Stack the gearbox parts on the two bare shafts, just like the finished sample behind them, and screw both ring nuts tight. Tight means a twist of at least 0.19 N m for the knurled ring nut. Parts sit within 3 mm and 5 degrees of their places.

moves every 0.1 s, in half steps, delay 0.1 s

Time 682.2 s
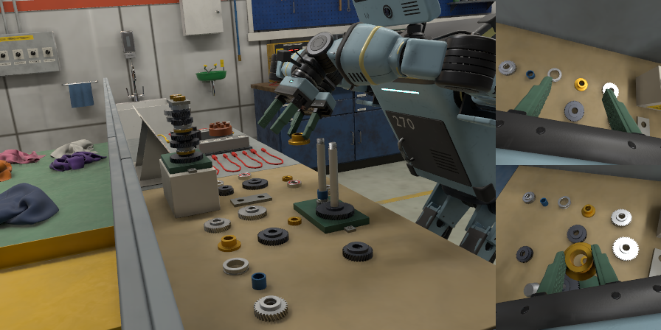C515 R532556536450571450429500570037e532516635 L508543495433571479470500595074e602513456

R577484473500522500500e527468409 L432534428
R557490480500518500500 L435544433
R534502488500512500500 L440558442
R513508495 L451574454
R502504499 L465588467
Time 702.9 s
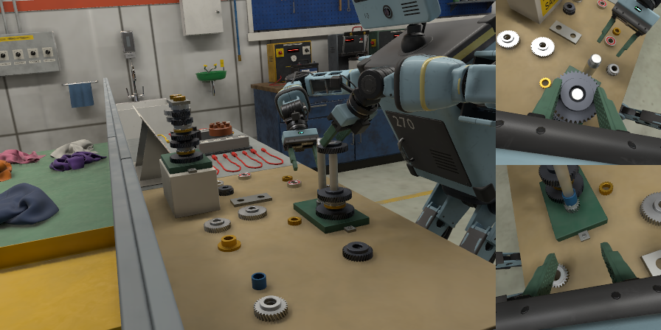C515 R543592581511571430401500484064e550538693 L552562530459571558581500558047e626523441

R556532515500472500500 L500564500
R547528511500476500500 L500564500
R532524508500482500500 L500564500e494522501
R514520504500490500500 L502560499e493518504
R503512501 L500546500
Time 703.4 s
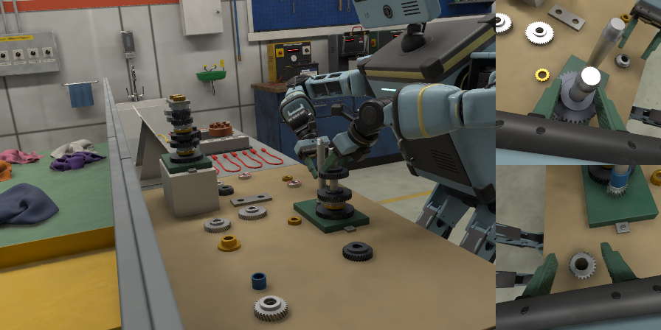C515 R556600584527570435408500461064e551542694 L552579530459571558581499558047e624530441

R500504500 L502526499
L502512499
L500508500
hold
hold
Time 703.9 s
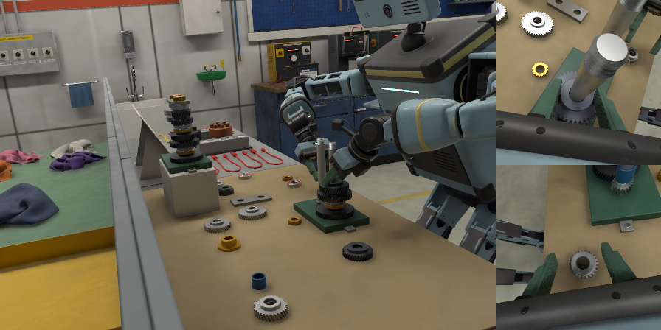C515 R557602584529570435408500460064e551542693 L552587530459570558581500558047e624533441

L500504500499500498515
hold
hold
hold
R497506499 L503500494
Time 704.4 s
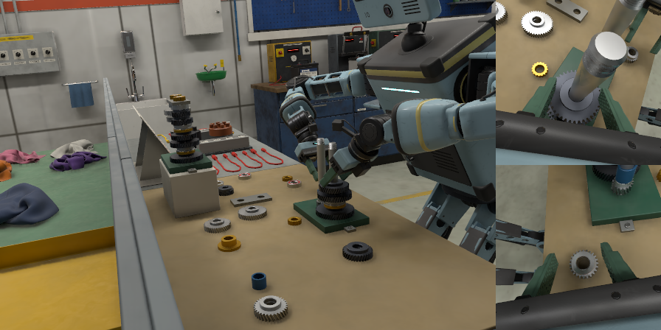C515 R557602584528570435408500460064e551542693 L552587530459571558581500558062e624533441

R497512499 L511492483
R499522498 L511486462500494500500
R500534500 L501482436500486500500
R500538500 L485488415500478500500
R499532498 L467496407500472500500
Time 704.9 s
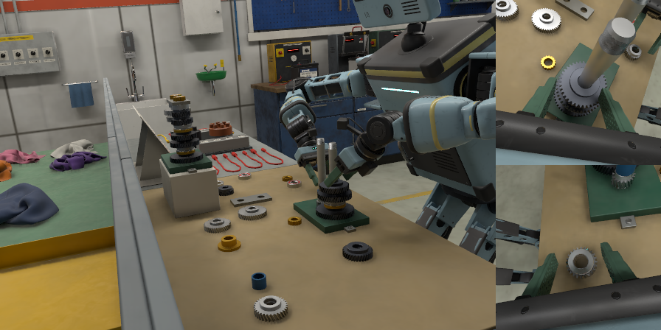C515 R556607584529570435409500460064e551545692 L553584521456571555578500562062e632533438

R500524500 L456504403500468500500e531498494
R500516500 L451508404500466500500e517494497
R498508501 L448510406498466501500
L448512406498466501500
L446510406500466500500
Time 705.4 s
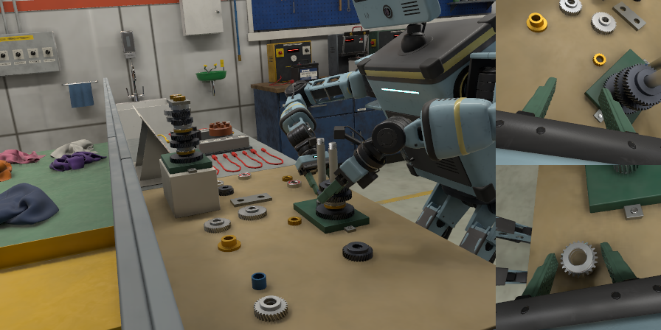C515 R556613584529570435408500460064e550548691 L542585496442571540557500582062e640533437

L446512406500464500500
L445514409498464501500
L445514409500464500500
L445514409500466500500e467498507
Re497496495 L447514408498466501500
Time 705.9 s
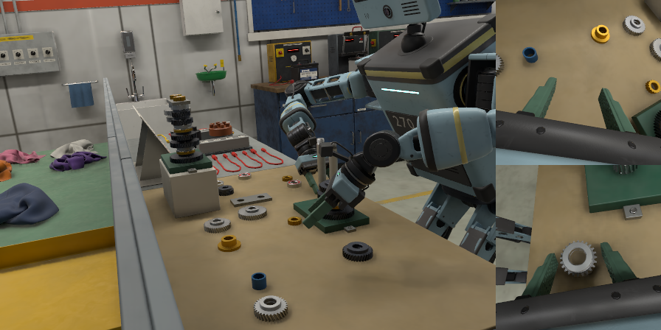C515 R556613584528571435408500460064e550548692 L527589470432571519527499596062e636534437

L445512409498464501500
L445514409500464500500
L446518411500464500500
L446516411498464501500
L449516416498466501500
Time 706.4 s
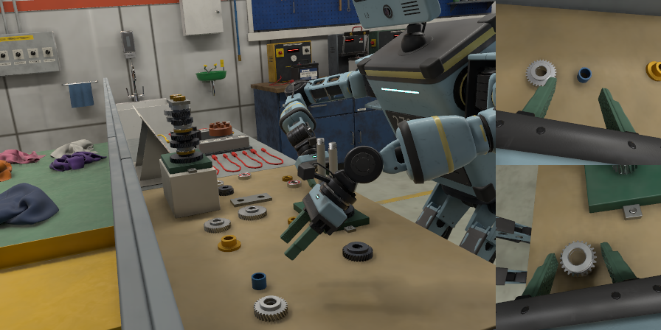C515 R556613584528571435408500460064e550547691 L512593445429571496494499600062e625535440

L455516427500470500500
L468518447500478500500
L482518471498486501500
R502500499 L494514490
L498506497
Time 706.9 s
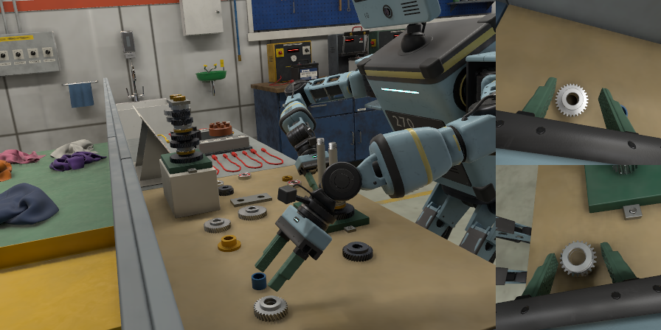C515 R556613584528571435408500460064e550547691 L502598428432571479470499595062e613539446

hold
hold
hold
R500500500500500500471
hold
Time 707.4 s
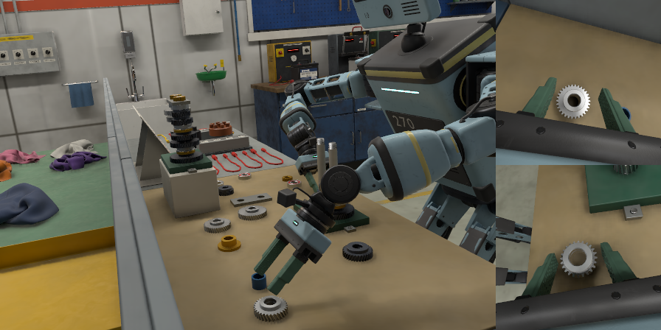C515 R556613584528570435408500460062e550547691 L502598427432570479470500595062e613540446

hold
hold
R500492500
R500478500
R498452492
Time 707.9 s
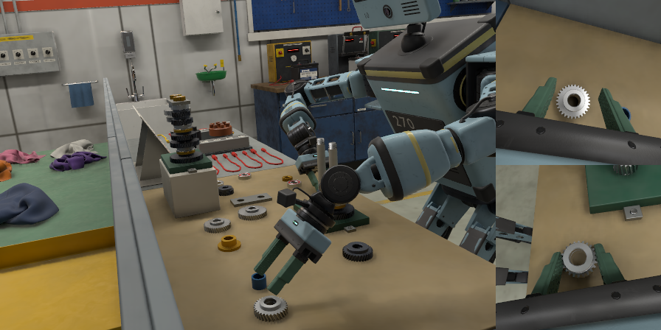C515 R556612584529571435408500460046e550547691 L502598427432570479470500595062e613540446

R494426481500502500500
R492408470500504500500
R491402464500504500500e480456481 L500500500
R490402462500504500500e477452471
R489402460500506500500e478454469
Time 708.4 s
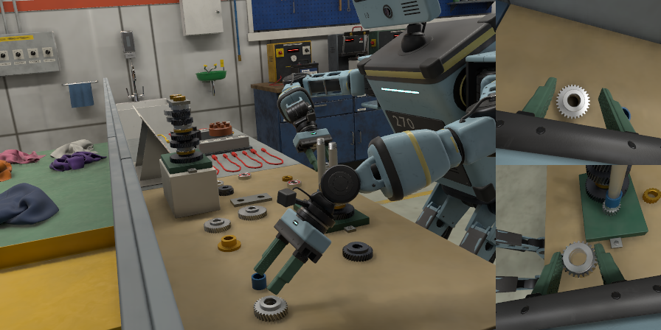C515 R554590577526571435407500462046e547539689 L502598427432570479470500595062e613540446

R490404457500506500500e478456469
R489406456500506500500e478456460
R487406452500506500500e478452457
R487408448e478452453
R483416441498506501500e480454443
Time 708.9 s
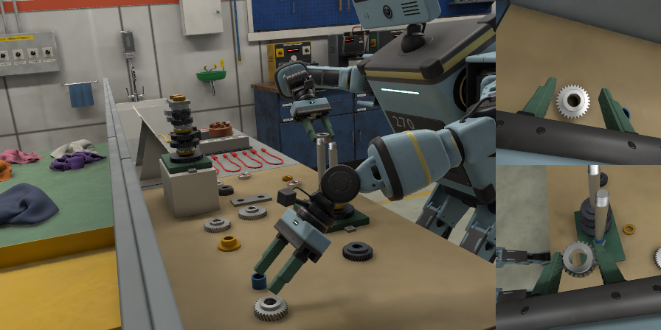C515 R551563565523571433405500467046e541526680 L502598427432570479470500595062e613540446

R482430430500506500500e477460433
R481456424500506500500e477468426
R481488424498506501500e480482431
R485516444e485498449
R493524474
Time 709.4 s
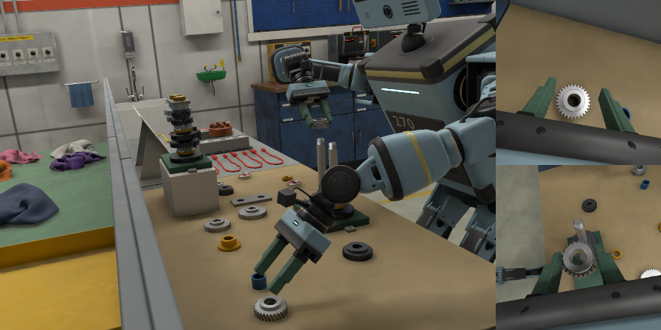C515 R547552546520571433404500472046e535516661 L502599427432571479470500595062e613540446

R497518495
hold
R500502500
hold
hold
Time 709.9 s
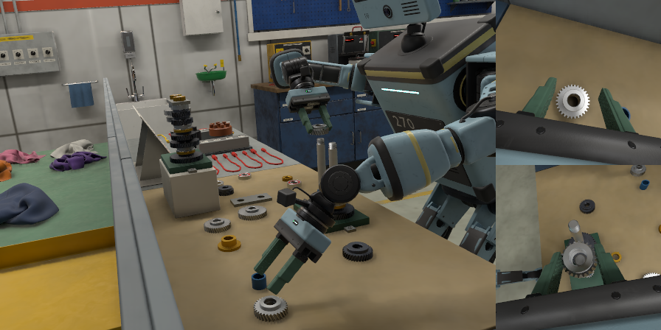C515 R546555544519571432404500472046e534517658 L502598427432570479470500595062e613540446

hold
R502508499 L500500500500498500493
R503514498
R503516498
R502516499
R500516500
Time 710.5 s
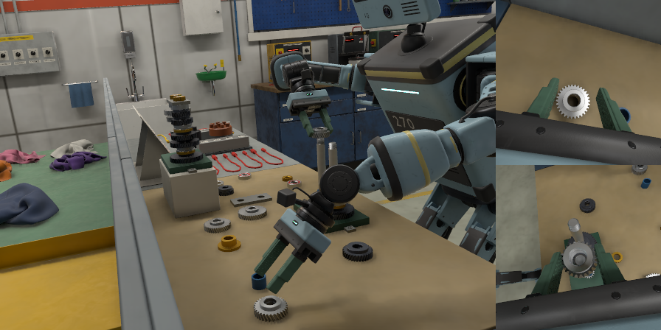C515 R547557543519571432404500472046e534518657 L502598427433570478469500595055e613540446

R500518500
R500526500
R500536500
R500554500
R501572502
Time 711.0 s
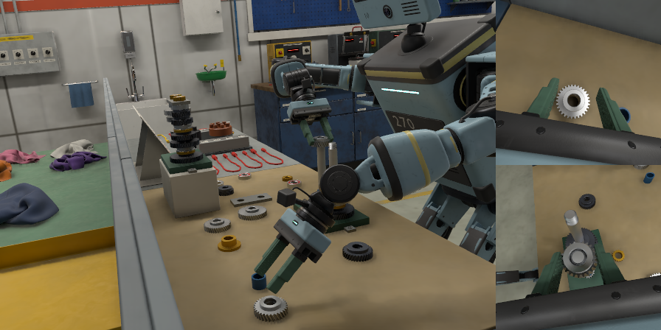C515 R547564543519571432404500472046e533522657 L502598427433570478469500595055e613540446

R501580502e496534500 L501508502
R501582502e496534497 L501518502
R501582502e497538490 L503530501
R501578502e498540492 L503536501
R501556502e499528494 L503538501
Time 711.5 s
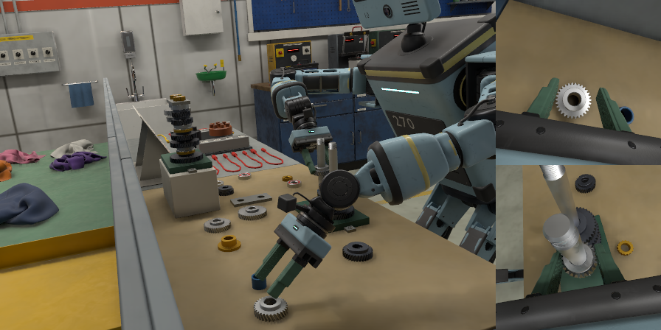C515 R547586543519571432404500472046e532532656 L502602427432570478469500595055e612541446

R501530502e499514498 L500528500
R501516502e500508496 L501518502
R501510502e500506500 L501512502
R501502502499500498500
hold
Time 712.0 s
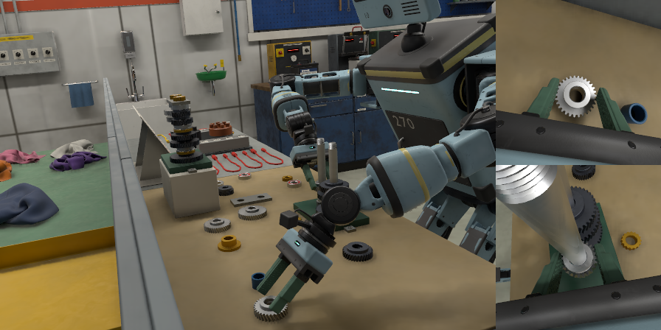C515 R547595543519571432404499472046e532537655 L502609428432570478469500595055e611544447

hold
hold
hold
R501500502
R501502502
L500500500
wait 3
R500502500500500500528 L500500500500500500471
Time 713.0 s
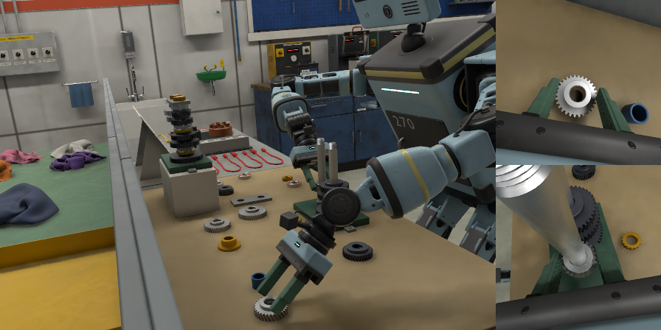C515 R547596543519570432404500472046e532537655 L502609428433570478469500595055e611544447

hold
hold
R500500500
hold
hold
R498496508 L500492500
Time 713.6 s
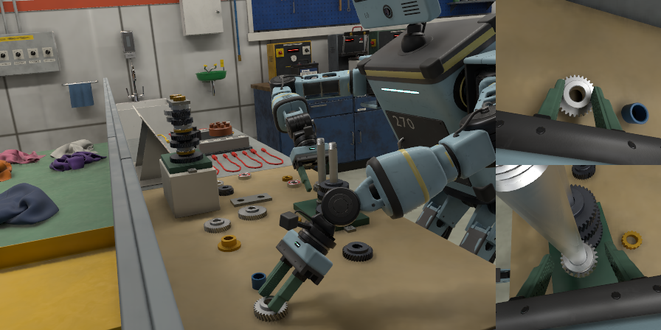C515 R547596543519570432404500472074e532537655 L502609428433570478469500595039e611544447

R495488519 L501476502
R482482537500506500500 L505454518
R460482561500514500500 L515436544500502500500e523462483
R444486577500522500500 L524426564e531458481
R430494580500528500500 L528428576e531464483
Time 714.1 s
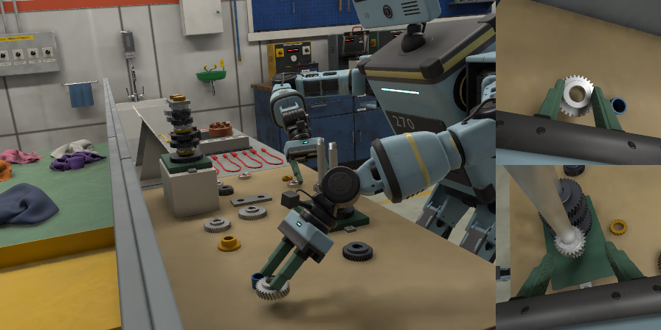C515 R540592554514570430402500480074e534536664 L505599434433571478470500595039e614540445

R424500577502532499500e532490569 L531432581e529470486
R420504574502536499500e532492562 L531434581e522472490
R419504572500536500500e535496559 L531434581e512472493
R420508574500536500500e532502549 L533436585e510474497
R419506572501536502500e530500543 L531434586e502474499
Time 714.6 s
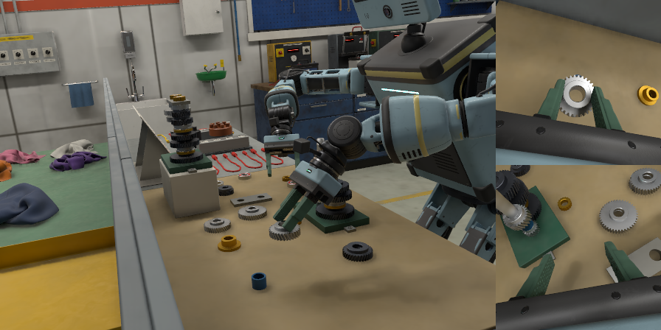C515 R519593575492571430401500512074e543534683 L513581456433571478470500595039e621531442

R419508572501538502500e528500537 L531438586e495474503
R419510572500538500500e525502532 L532440587e489472509
R421508571500536500500e521504525 L533442589e483470511
R420506570500536500500e519504522 L533442589e477468517
R419510572500538500500e513504516 L534446591e471468518
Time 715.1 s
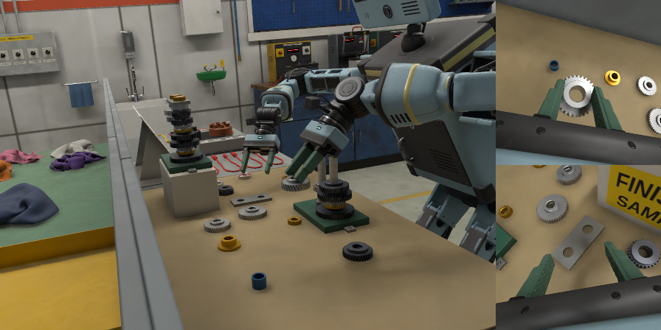C515 R497595595468571437411500545074e550535693 L523565479433571478470500595039e620524443

R421510571500538500500e508502510 L533450593e464468522
R421510571501536502500e506504506 L535456597e459466529
R420508570501536502500e501504502 L536458599e452460538
R422512570500538500500e498506497 L537468600e451460543
R427512566500536500500 L538476602
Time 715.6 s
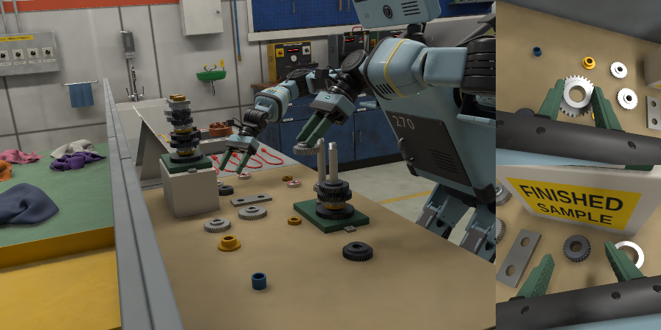C515 R475598614448571452432500573074e552536695 L532553505433571478470501595039e610515450

R436514558500530500500 L541486603502500499500
R453514542500524500500 L539492604
R474516523501516502500 L539498604e439470575
R490514510 L537500596e445470578
R497508504500502500500 L534498586e453476576
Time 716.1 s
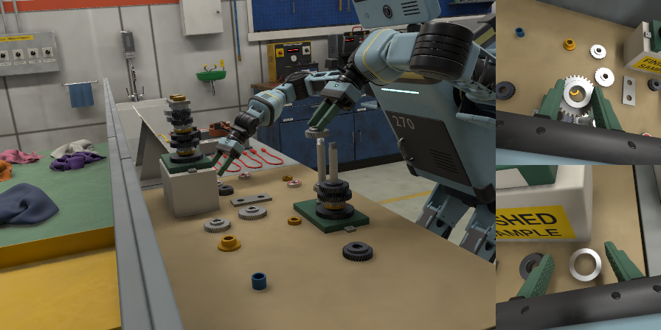C515 R462602626439571464450500586074e551538693 L543550532433571478469500595039e594506467

R500502500 L526502563
L515510535
L505512513
hold
hold
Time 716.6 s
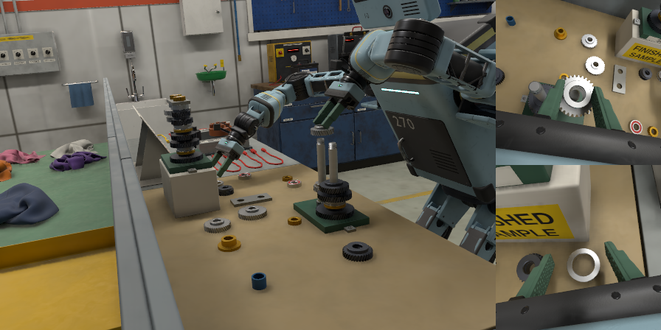C515 R462602626439571465450500587074e550539693 L547552544433571478469500595039e586503480

hold
L496506497
L493512495
L494514497
L497514499
L500516500
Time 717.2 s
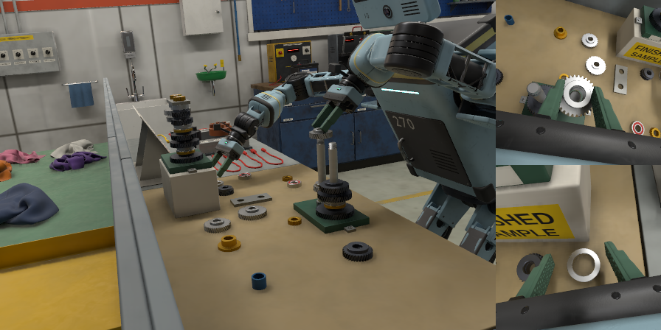C515 R462602626439571465450500587074e550539693 L546554543433571478469500595039e585505479

L500518500
L500524500
L500534500
L501548502
L503558501e487526510
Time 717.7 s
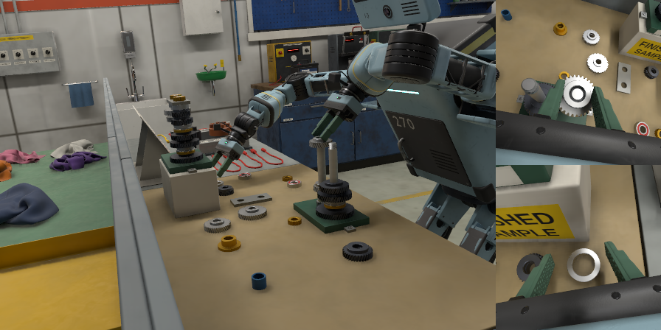C515 R462602626439571465450500587074e550539693 L546561543433571478469500595039e584509480

L502564499
L500566500
L500566500
L502562499
L503546501e491524509
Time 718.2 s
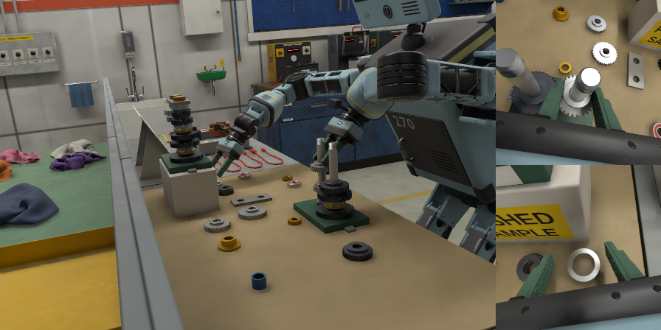C515 R462602626439571465450500587074e550538693 L546579543433571479470500595039e580519481

L501528502
L500514500
L502508499
hold
hold
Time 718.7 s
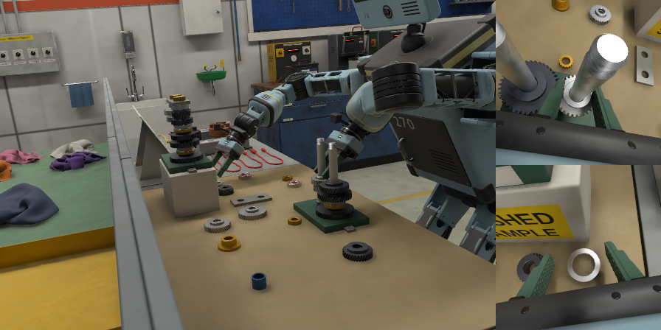C515 R462602626439571465450500587074e550539693 L546587543433571478470500595039e578524482

L500502500500500500510
L500502500500500500509
hold
hold
L503500501
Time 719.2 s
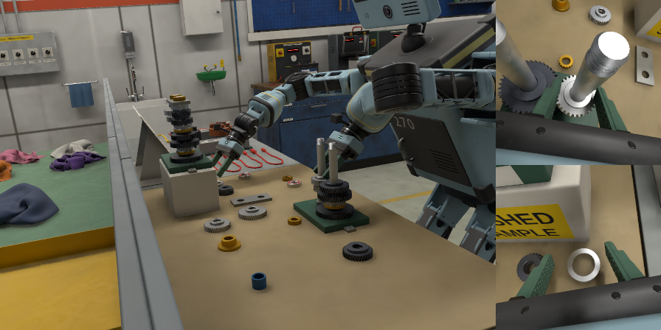C515 R462602626439571465450500587074e550539693 L546587543433571478470500595048e578524483

L512494505
L525482509
L536456512500502500500
L539432513500504500500e505456504
L523414508500506500500e516442496
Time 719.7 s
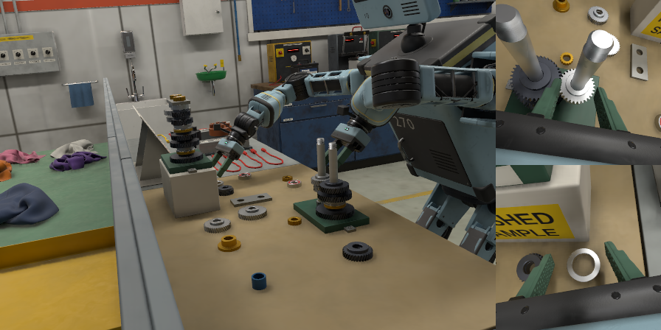C515 R462602626439571464450500587074e550539693 L552580546432571479471500596048e578522484

L500402500500508500500e528438480
L483402489500508500500e537444464
L471410477500510500500e545458452
L449426466500512500500
L429450455500512500500
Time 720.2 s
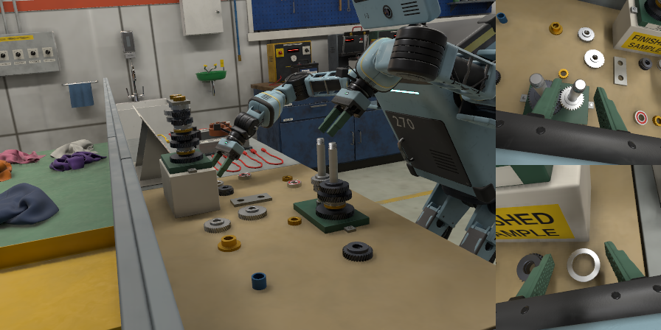C515 R462602626439571464450500587074e550539693 L549555543431570485479500598048e586507477

L417480450500510500500
L414504447500510500500e526526456
L416522448500510500500e519532464
L420536451501510502500e512538473
L421548452499510503500
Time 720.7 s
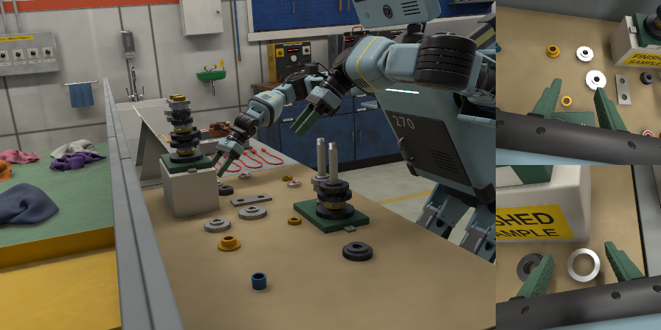C515 R462602626439571465450500587074e550538693 L527554529430571492488500599048e595512464

L424556453498510501500
L426560454500508500500
L431562458501508502500e500540491
L434566459501510502500e496534497
L434568459500510500500
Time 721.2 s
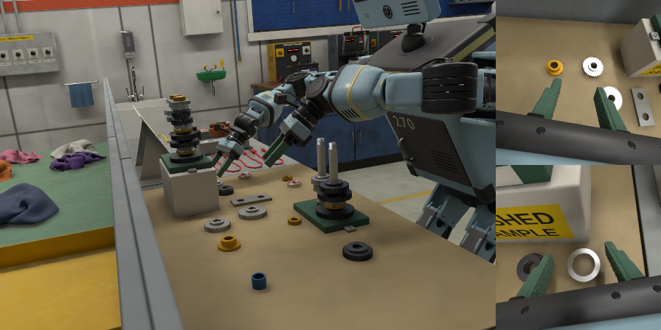C515 R462602626439571465450500587074e550538693 L507569517429571498497500600048e595523460

L435568461500510500500
L436572462500510500500
L436572462501510502500
L437572464501508502500
L444566469500508500500
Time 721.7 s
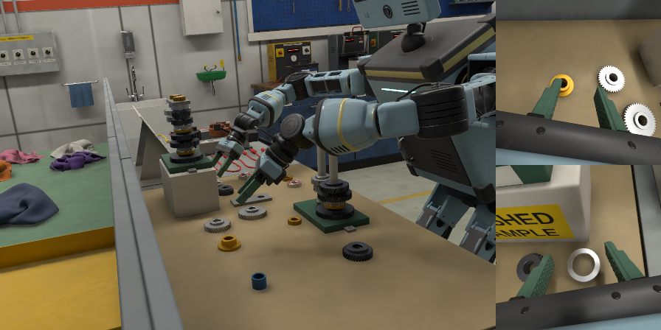C515 R462602626439571465450500587074e550538693 L489588505430571505506500600048e592534462

L454558475498506501500e479526528
L472544486498504501500
L489530497
L498516501
L499506503
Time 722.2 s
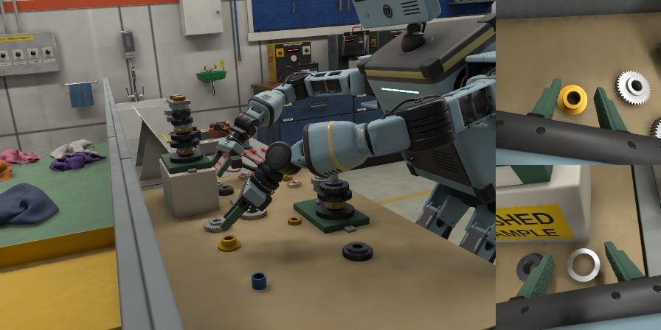C515 R462602626439571465450500587074e550538693 L480599500430571507510501599048e588541468

hold
hold
L500508500500502500506
L499518498
L501530497
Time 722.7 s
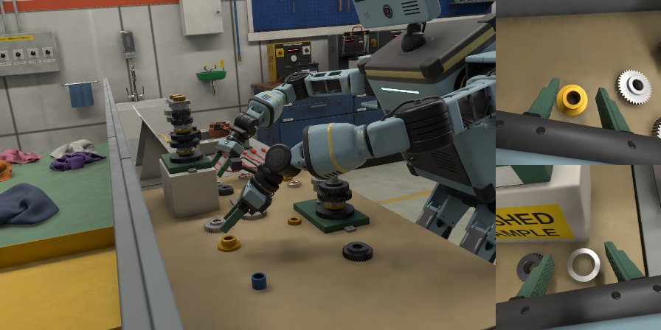C515 R462602626439571465450500587074e550538693 L480601500430571507511501599054e587542468

L499538498
L499536498
L500528500
L500518500
L500512500
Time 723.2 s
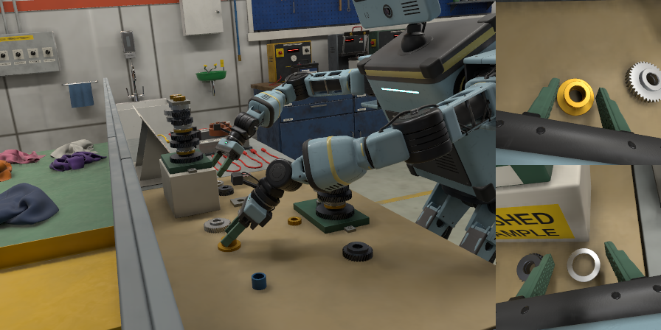C515 R462602626439571465450500587074e550538693 L480609500430571508511500599054e587547469

L500504500
hold
hold
L500500500500500500471
hold
hold
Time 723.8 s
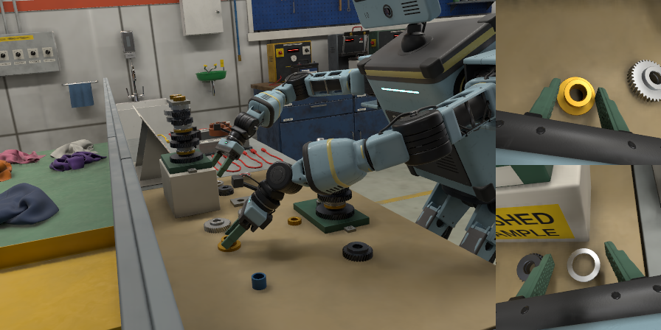C515 R462602626439571465450500587074e550538693 L480610500430571507511500599044e587548470

hold
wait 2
L500492500
L500478500
L505454502501504502500
L517430506501510502500e514454472
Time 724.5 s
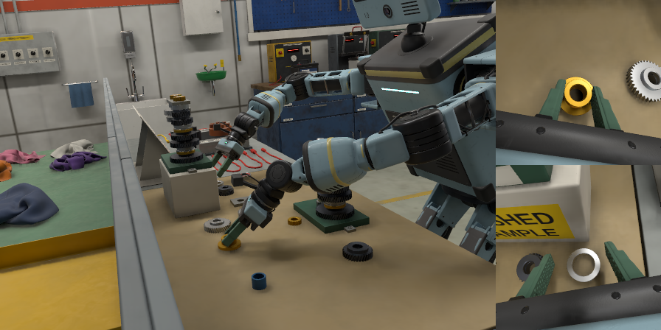C515 R462603626439571465450500587074e550538693 L480609500430571507511501599037e587547469

L532414512500516500500
L546412518500520500500
L558416523502524499500
L564420524502524499500
L565422526500524500500
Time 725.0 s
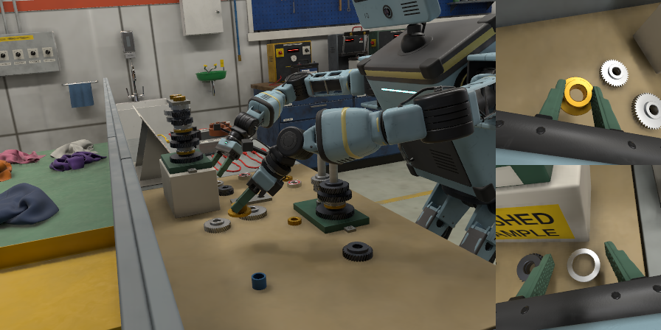C515 R462602626439571464450500587074e550538693 L490588504432571518526500597037e595535459

L568426528500526500500
L571430529500528500500e546466468
L574432530500526500500e543464474
L578436530500526500500
L581442531500528500500
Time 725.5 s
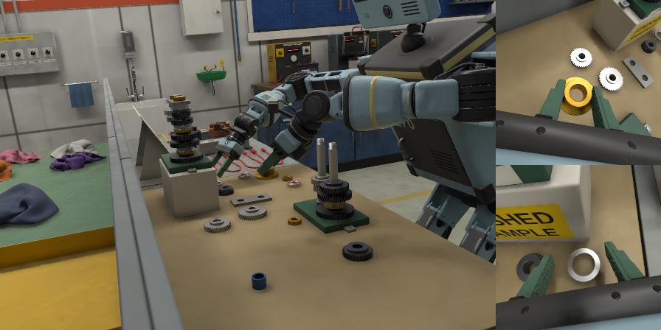C515 R462602626439571465450500587074e550538693 L509568511438571534548500588037e607525450

L586454532501528497500
L589454537502526499500
L594464537500526500500
Re501500502 L596470536500528500500e545492482
L590476535502526499500e541492484
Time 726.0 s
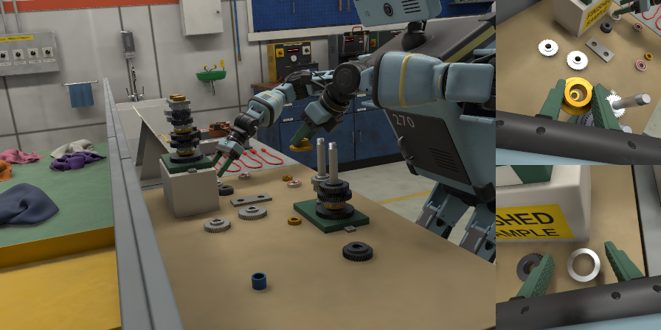C515 R462602626439571464450500587074e550538693 L533556521448571548568500573037e619522444

L582484532502522499500e534496488
L562492525500518500500
L537502514500512500500
L516508505502506499500
L504504503
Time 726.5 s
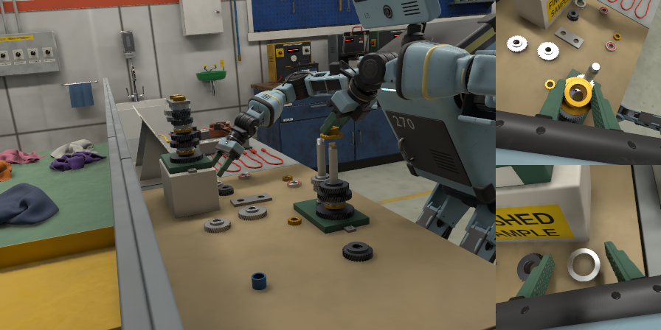C515 R462602626439571464450500587074e550538693 L552553528458571556580500560037e627521441

L501500502
hold
hold
L498506505
L500514512
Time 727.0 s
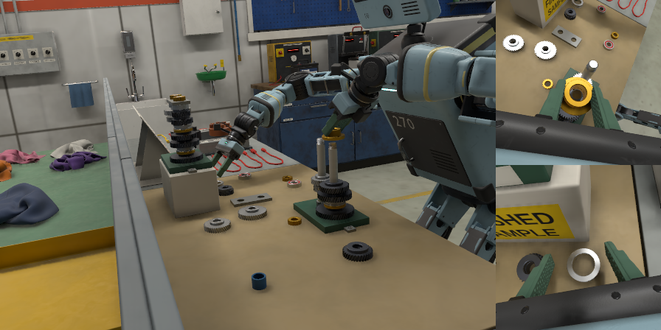C515 R462602626439571465450500587074e550538693 L552553528458571557581500559037e627522441

L500516509
L499516503
L500516500
L500518500
L500526500
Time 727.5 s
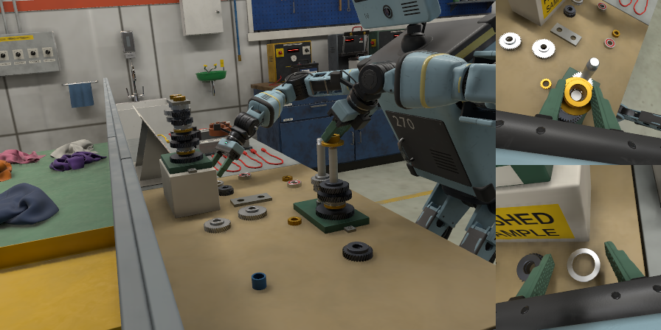C515 R462602626439571465450500587074e550538693 L552558530458571557581500559037e626523441

R500502500 L502536499
R500508500 L502552499
R501516502 L500566500
R502528503 L500574500e496526500
R501536502 L502570499e495522503
